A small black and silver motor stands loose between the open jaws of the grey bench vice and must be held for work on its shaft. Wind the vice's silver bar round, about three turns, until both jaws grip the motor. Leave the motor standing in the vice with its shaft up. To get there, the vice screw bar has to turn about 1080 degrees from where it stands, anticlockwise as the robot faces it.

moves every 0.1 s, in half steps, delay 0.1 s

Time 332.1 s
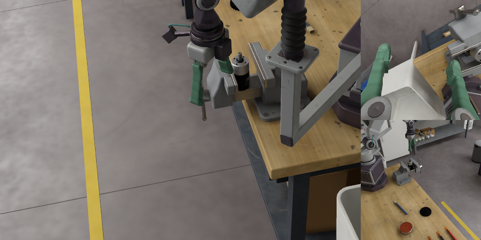C544 R500708493499600500557500582100

hold
R490504516501510499500
R475510540501522496500
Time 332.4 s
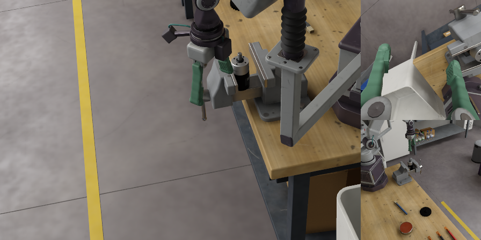C544 R500708494499600500558500581100

R459516566504536493500
R449520582505546491500
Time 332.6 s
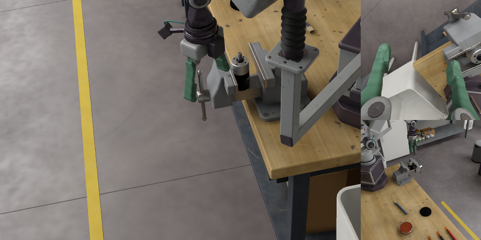C544 R497709499501600501566498575100

R442524589507552490500
R443526592507552490500
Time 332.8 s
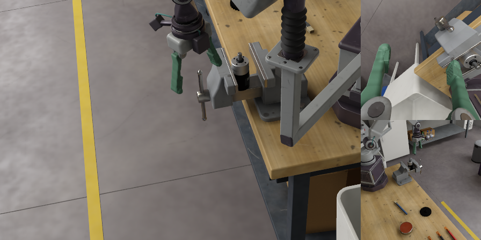C544 R491712509505600502579494561100

R445528586507550490500
R449532579505548491500
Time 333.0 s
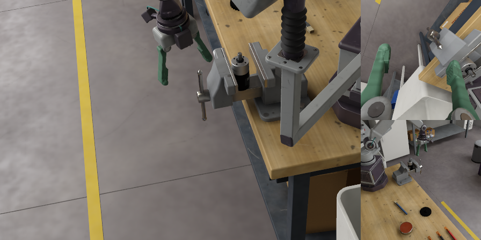C544 R485715519510599503589489545100

R460536562506540494500
R473536543504530496500
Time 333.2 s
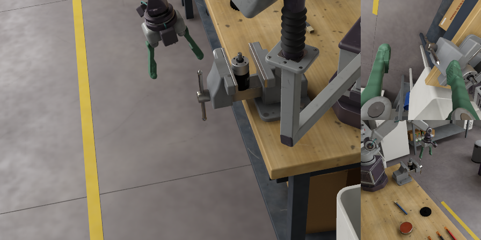C544 R480718527514599503595486528100

R485526524503518497500
R493512510
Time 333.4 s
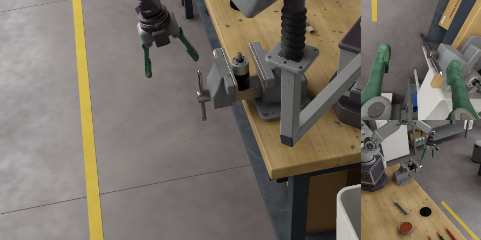C544 R477722531516599502597484519100

hold
R499500499501500501500
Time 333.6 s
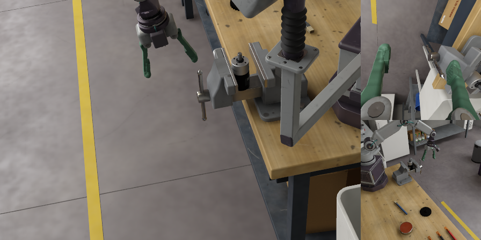C544 R477723531517599502597483517100

hold
hold
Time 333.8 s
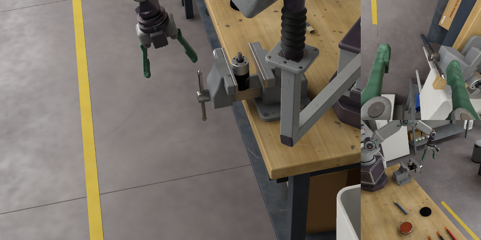C544 R477723531516599503597484517100

R503518503
R509548508
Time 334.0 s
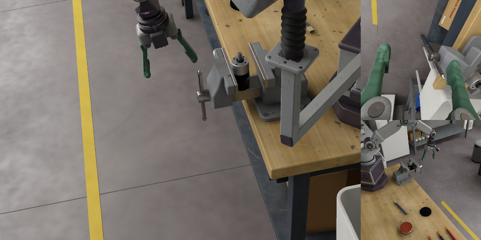C544 R477723531516599503597484517100

R513564501
R515556481
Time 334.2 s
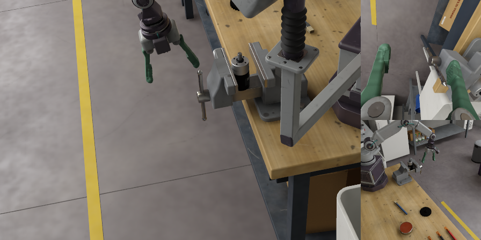C544 R478729532516599503597484517100

R514536450
R514516419
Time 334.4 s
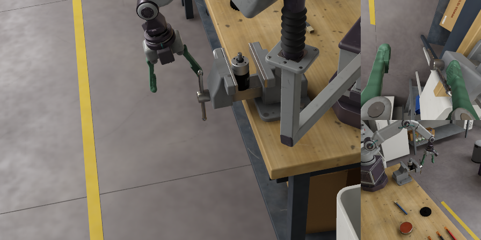C544 R479735529516599503597484517100

R511522411
R509552404
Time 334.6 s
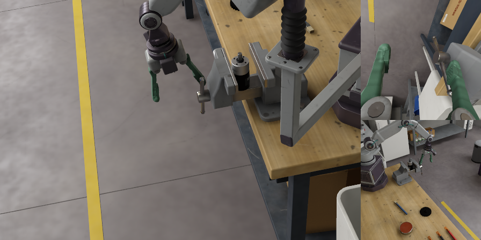C544 R481736521516599504597483519100

R504578432
R503598465
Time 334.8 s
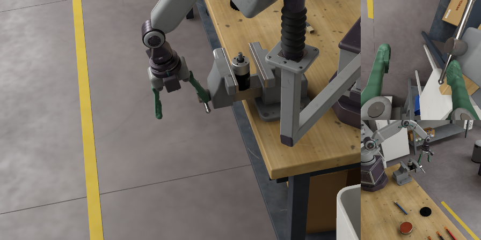C544 R482742512516599504597483519100

R503604506
R498598542
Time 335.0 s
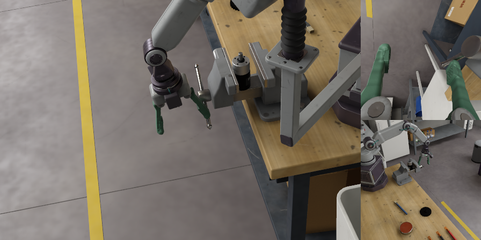C544 R482752510517599503597483518100

R492568575
R486534595
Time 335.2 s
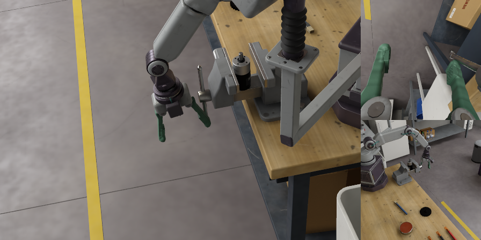C544 R481762516517599503597483517100

R487492598
R492456589
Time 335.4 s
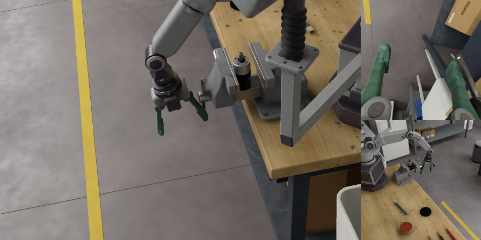C544 R480763525517599503597483517100

R500424569
R508404541
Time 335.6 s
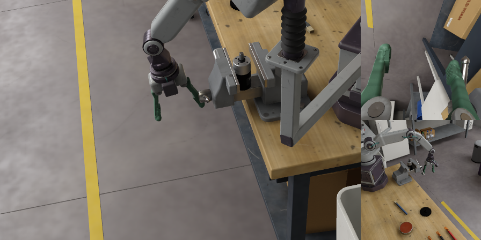C544 R478757533516599503597484516099

R517400502
R522406466
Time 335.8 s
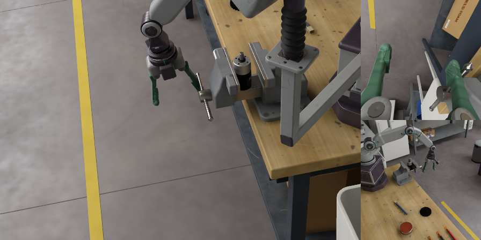C544 R478747536514599503598486516097

R527428434
R529458412
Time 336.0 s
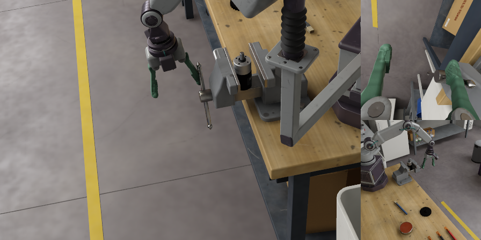C544 R479739531513599503598486517097

R523500403
R518538403
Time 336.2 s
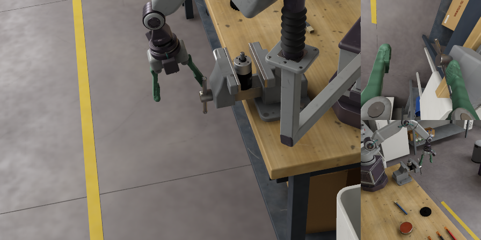C544 R481736522514599504597485519099

R513570429
R510596460
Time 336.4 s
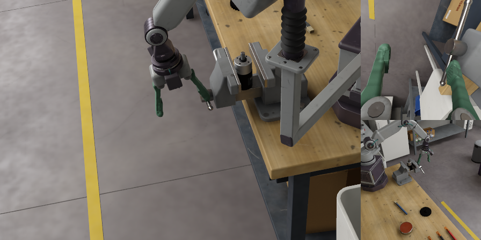C544 R483741513515599504597484519100

R506604500
R502604535
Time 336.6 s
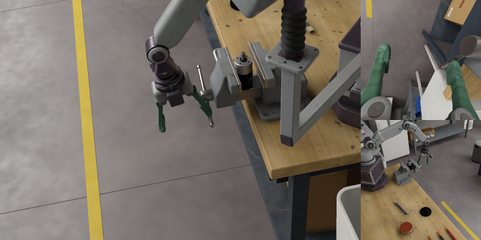C544 R483751510517599504597483518100

R492578569
R488544591
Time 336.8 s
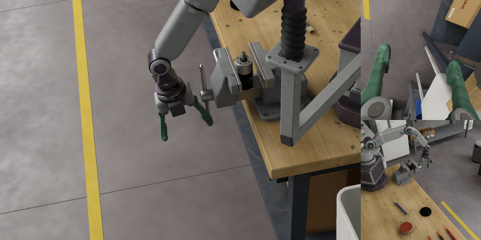C544 R483761515517598503597482517100

R488502596
R491464594
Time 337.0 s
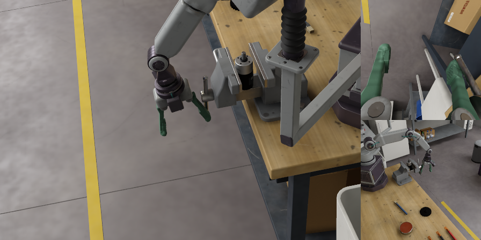C544 R481763525517598503597483516100

R499430574
R507408545
